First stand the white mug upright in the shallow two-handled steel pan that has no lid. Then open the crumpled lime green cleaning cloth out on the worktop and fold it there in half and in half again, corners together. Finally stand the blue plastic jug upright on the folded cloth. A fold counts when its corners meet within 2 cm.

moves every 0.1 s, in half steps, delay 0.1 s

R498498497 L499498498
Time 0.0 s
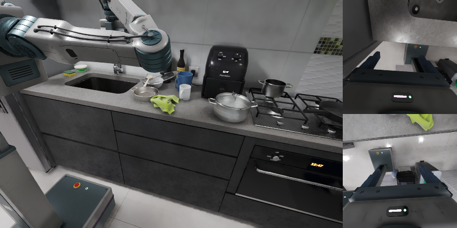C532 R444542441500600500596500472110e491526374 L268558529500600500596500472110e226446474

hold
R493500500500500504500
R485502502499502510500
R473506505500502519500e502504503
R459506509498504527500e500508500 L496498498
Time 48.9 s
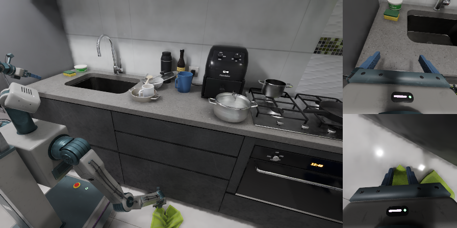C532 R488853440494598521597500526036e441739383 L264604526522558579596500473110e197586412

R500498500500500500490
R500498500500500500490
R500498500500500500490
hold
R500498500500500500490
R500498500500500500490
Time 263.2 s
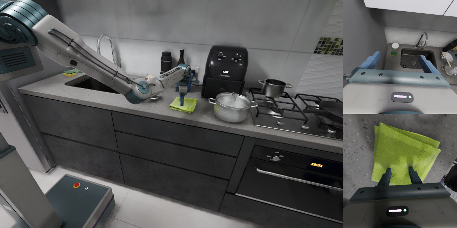C532 R524627485500600500506500400049e468576414 L264465526522558579596500473110e197447412

R500500512500446500500
R500500512500446500500
R500500512500448500500
R500500512500448500500
R500500512500448500500
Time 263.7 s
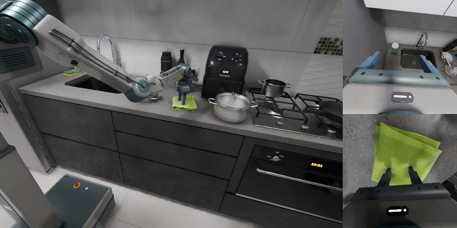C532 R524627488500600500540500408049e468575418 L264465527522558579596500473110e197447412

R500500512500448500500
R499502513500448500500
R499500513500450500500
R498500508502462499500
hold
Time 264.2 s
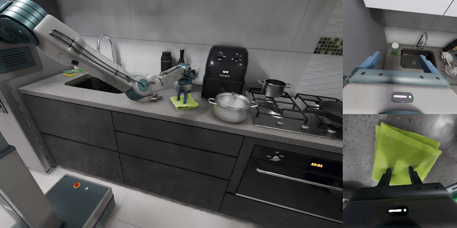C532 R524627491500600500568500427049e467575421 L264465526522558579596500473110e197447412

hold
R499500498500496500500
hold
hold
hold
R501500502500484500500
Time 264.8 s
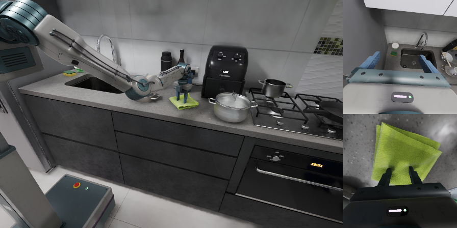C532 R524627491501600500575500434049e467575421 L264465526522558579596500473110e197447412

R501500506500468500500
R501500509500456500500
R500502512500450500500
R499502513500448500500
R499500513500448500500
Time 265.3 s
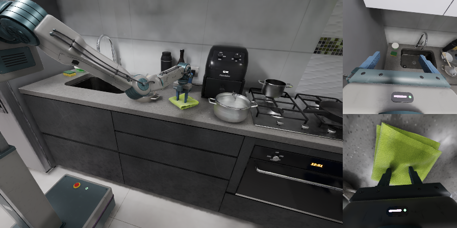C532 R525627493501600500586499449049e467575423 L264465526522558579596500473110e197447412

R499500513500448500500
R500500512500448500500
R500500512500448500500
R500500512500448500500
R499500510500454500500
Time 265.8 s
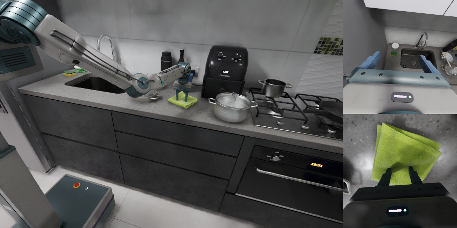C532 R525627495500600500598500481049e466574426 L264465527522558579596500473110e197447412

R500502507500462500500
R499502503500476500500
hold
R500500500
hold
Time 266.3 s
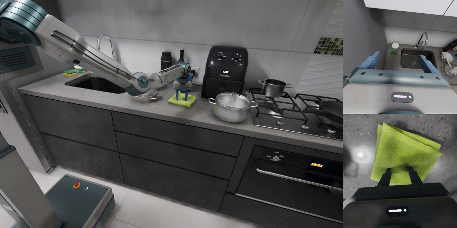C532 R525627497500600500600500504049e466573428 L264465527522558579596500473110e197447412

hold
R484500508500494500500
R467500516500490500500
R454500524500486500500
R446502527500484500500
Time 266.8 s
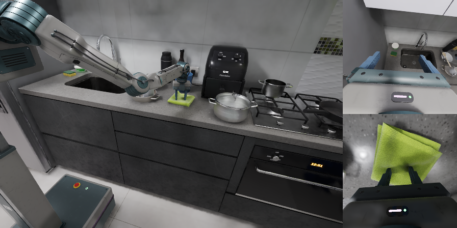C532 R522627498501600500600499507049e465574429 L264465526522558579596500473110e197447412

R446500527500484500500
R449502525500486500500
R463500516500490500500
hold
hold
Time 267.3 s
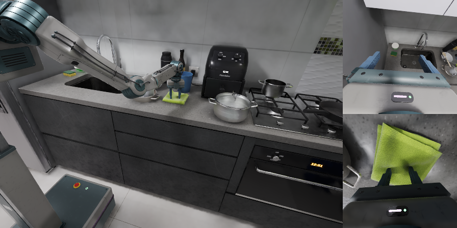C532 R513627503501600500599499516049e461578430 L264465527522558579596500473110e197447412

R496502500501498502500
hold
hold
hold
R497476499
R499454498500502500500
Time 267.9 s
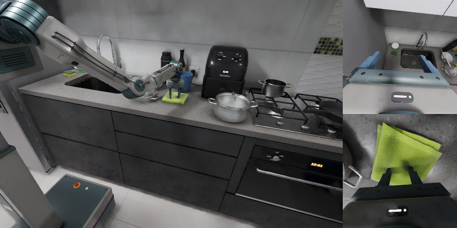C532 R513627503501600500599499517049e460578430 L264465526522558579596500473110e197447412

R504440500503510501500
R512440500504520500500
R517452501507532500500
R521470503508540502500
R524482504510546501500
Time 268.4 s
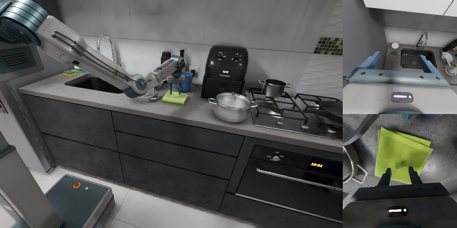C532 R514618504501600502600499509049e463576429 L264465527522558579596500473110e197447412

R528490506512548500500
R529492505511550498500
R529492505511550498500
R528490504511550498500
R528490504510548496500
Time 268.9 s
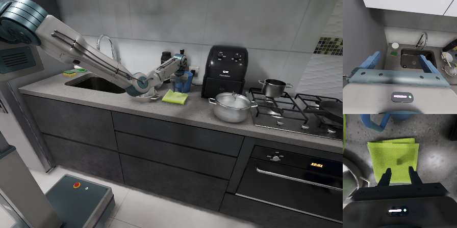C532 R519616505503600508597499476049e465574428 L264465527522558579596500473110e197447412

R528490504511548495500
R528492504510548494500
R530492503510550494500
R530492503508550495500
R530490503508550495500
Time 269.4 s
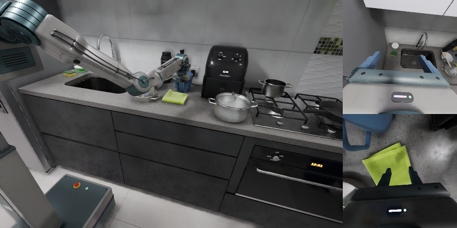C532 R525615506509599513584499446049e466573427 L264465527522558579596500473110e197447412

R530490503507548493500
R530490503508548490500
R527490502506546491500
R524490501506542491500
R519492500504534495500
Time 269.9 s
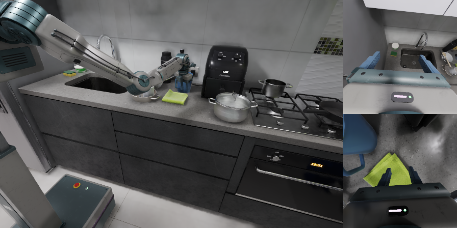C532 R532613507519597514559500419049e466572429 L264465527522558579596500473110e197447412

R512494500502522496500
R506496499
hold
hold
hold
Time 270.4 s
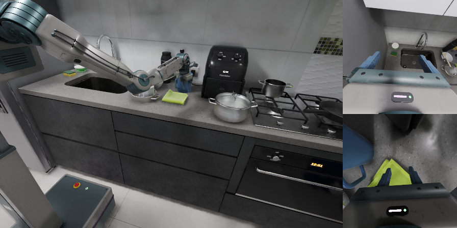C532 R534613507523597512548500412049e466571430 L264465527522558579596500473110e197447412

R496496500503492498497
R491496501507482496492
R485494502509470492500
R482494504511462491491
R478492507514456492500
R476494508515454490494
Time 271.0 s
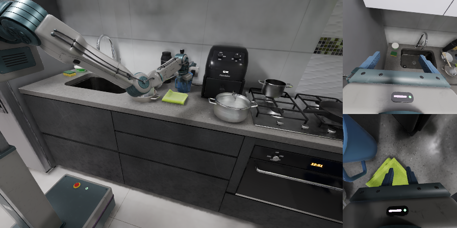C532 R532613508524595519559501419035e467574425 L264465527522558579596500473110e197447412

R475494506516452492500
R475492506516452492494
R474492507517452494500
R474492507518452496495
R473492505518452496500
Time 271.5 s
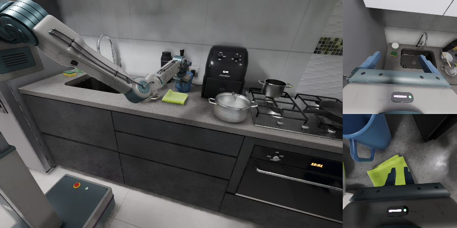C532 R528612510520591536582504442023e468576415 L264465527522558579596500473110e197447412

R471492506520452497494
R471492506520452497500
R471492506519452500496
R470490505519452500500
R470490505517452501495
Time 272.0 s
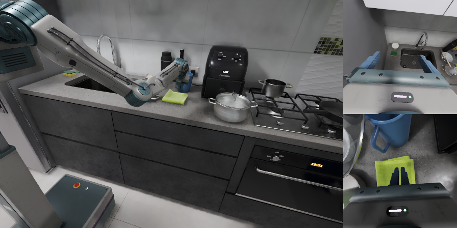C532 R523611511508585552596508473005e470575407 L264465527522558579596500473110e197447412

R466494507517452501500
R464500513518452503500
R458508526519452504500
R451518538520452506500
R444526547520454506500
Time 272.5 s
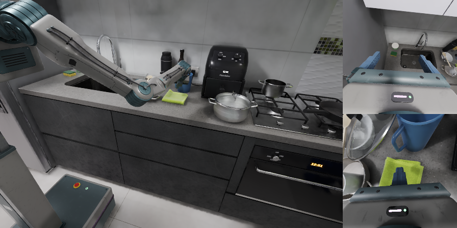C532 R516611514488578561599511506000e471574406 L264465526522558579596500473110e197447412

R445530551519456504500
R453536541514466503500
R467538530509478504500
R480538517
R489536509
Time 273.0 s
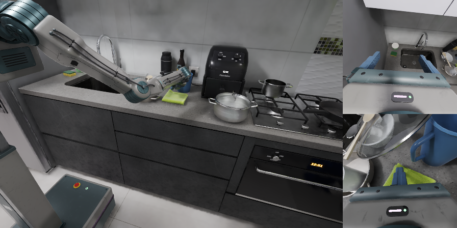C532 R507618522468570563593512534000e466577418 L264466527522558579596500473110e197447412

R495524503
R496514500
R494504501
R492498503
R490498504
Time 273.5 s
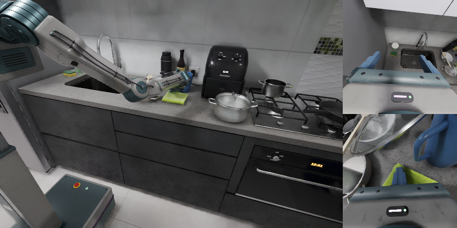C532 R506623524466570563593512536000e465578421 L264465527522558579596500473110e197447412

R489496505
R488498503
R488496503
R488498503
R487496506
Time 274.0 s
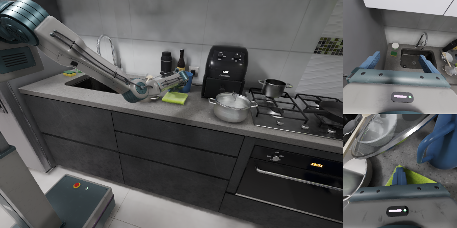C532 R504623525467570563593512535000e464579421 L264465527522558579596500473110e197447412

hold
hold
hold
hold
R504482495
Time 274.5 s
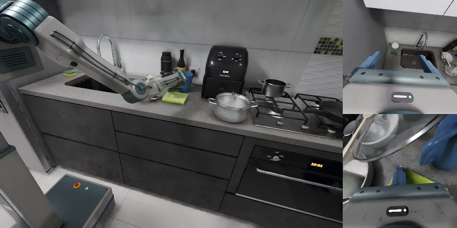C532 R502623526467570563593512535000e463579421 L264465527522558579596500473110e197447412

R512472493
R527476486
R536492482
R532514483
R520526490
